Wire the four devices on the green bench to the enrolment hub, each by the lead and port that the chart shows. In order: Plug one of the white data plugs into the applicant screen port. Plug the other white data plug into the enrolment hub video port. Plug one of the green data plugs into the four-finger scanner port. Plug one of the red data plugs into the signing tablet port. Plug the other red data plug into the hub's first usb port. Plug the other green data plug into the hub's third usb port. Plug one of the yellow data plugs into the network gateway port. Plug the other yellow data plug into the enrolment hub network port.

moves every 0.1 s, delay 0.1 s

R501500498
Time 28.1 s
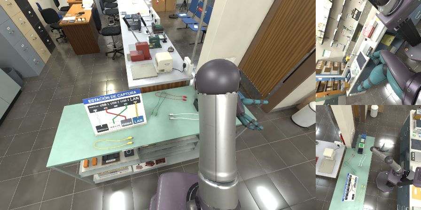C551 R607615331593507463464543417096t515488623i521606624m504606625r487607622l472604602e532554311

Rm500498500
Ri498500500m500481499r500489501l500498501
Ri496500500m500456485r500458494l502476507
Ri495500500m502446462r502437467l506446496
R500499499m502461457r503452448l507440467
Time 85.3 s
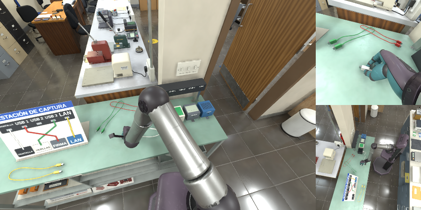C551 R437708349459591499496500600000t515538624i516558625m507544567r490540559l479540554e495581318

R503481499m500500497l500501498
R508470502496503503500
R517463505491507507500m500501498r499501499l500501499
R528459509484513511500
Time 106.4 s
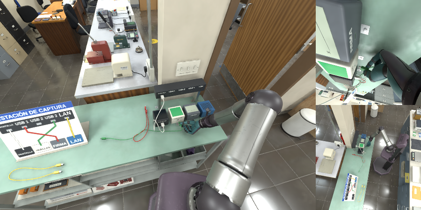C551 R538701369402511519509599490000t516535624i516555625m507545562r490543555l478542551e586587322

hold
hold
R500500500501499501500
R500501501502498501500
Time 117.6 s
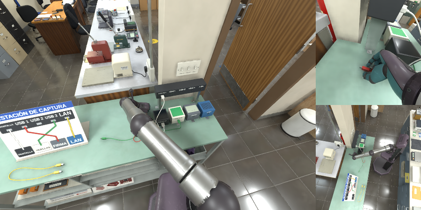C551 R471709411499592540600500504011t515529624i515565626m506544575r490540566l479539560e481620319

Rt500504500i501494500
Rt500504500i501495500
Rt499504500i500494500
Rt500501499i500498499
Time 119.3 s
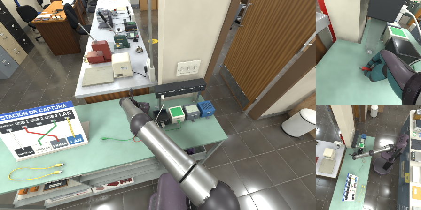C551 R471708411498592540600500504000t515536624i516555625m507544565r490541557l479541552e481619319

R492473458e483450473
R488476442500501500500e480449466
R486478433
R485479429
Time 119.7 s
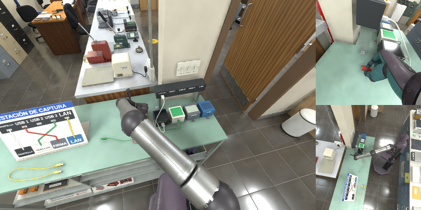C551 R469699400498591541600500504000t515536624i516555625m507545563r490542556l478542551e476603311

R487481428
R497484428
R510489429
R524494430e491469448
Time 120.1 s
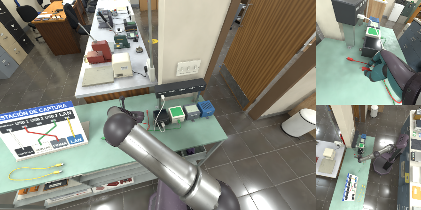C551 R464692376498591541600500503000t515536624i516555625m507545563r490542556l478542551e471587295

R533497433e487479438
R537499434e484489430
R539498435e490490435
R540498436499501500500
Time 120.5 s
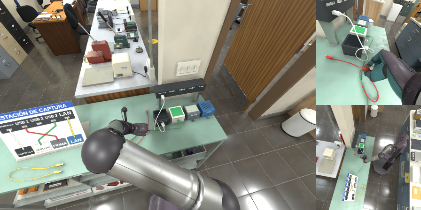C551 R474691353498591540600500503000t515536624i516555625m507545563r490542556l478542551e467578275

R542497441496502501500t505525489r500501499
R546495459487507504500
R550492481478512508500
R555491502471517512500
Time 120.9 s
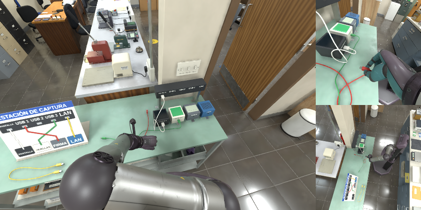C551 R488690334498593536600502501000t515536624i516555625m507545563r490543556l478542551e469571262

R558492513469518516500
R561495519471518520500
R564497520474517524500
R567499520479516527500
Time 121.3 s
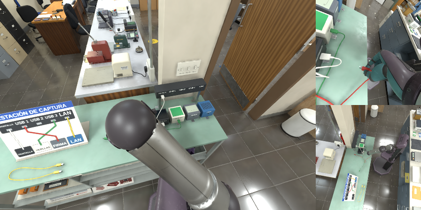C551 R506688334486599505596515478000t516537623i516555625m507545563r490543556l478542551e488559288

R568501520483516529500
R569504521488514531500
R569506521493513533500
R569509522500511535500
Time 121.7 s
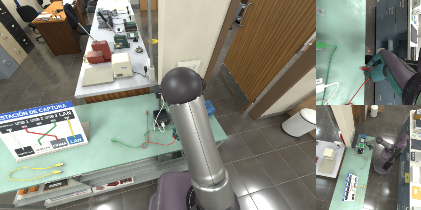C551 R527689341454588489582536455000t516537623i516555625m507545563r490543556l478542551e515558310

R569511523507509537500
R567513524513506536500
R563514526519504535500
R555516527524502532500
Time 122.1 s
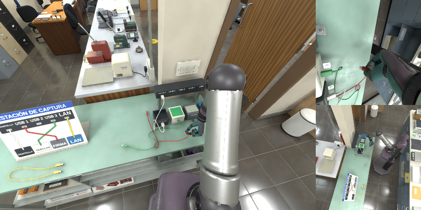C551 R548691350421562497554567449000t516537623i516555625m507545563r490543556l478542551e549564322

R548517527528501530500
R539517526529501526500
R530516525528502522500
R518514527523502517500
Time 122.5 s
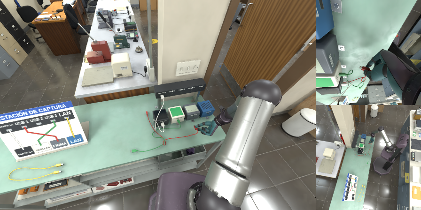C551 R564696360405528512524593472000t516537623i516555625m507545563r490543556l478542551e580579321

R507513530516502511500
R499511532509501506500
R494509530
R494507523
